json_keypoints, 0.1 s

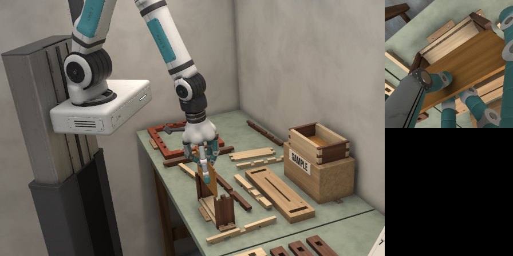R 427 -35 182, 7 6 -100, 79 60 9, 2, tips 0 -7 146, 89 -29 145, 6 8 148, -6 8 148, -89 -29 145. Camera 805 -1127 787, -32 86 -39, 95 31 -10
{"arm": {"points": [419.1, -42.5, 301.0, 418.7, -41.4, 180.5, 435.9, -28.3, 182.6], "thumb": [0.0, -6.8, 145.5], "index": [89.5, -28.5, 145.4], "middle": [5.5, 7.9, 148.0], "ring": [-6.3, 7.9, 147.8], "little": [-89.1, -29.0, 144.7]}}

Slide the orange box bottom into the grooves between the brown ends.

{"arm": {"points": [419.0, -42.7, 294.9, 419.0, -41.3, 174.5, 435.3, -28.9, 176.4], "thumb": [0.0, 9.1, 134.7], "index": [89.4, -28.4, 145.5], "middle": [-6.1, -7.1, 136.6], "ring": [4.0, -6.1, 137.6], "little": [-89.4, -28.8, 144.6]}}
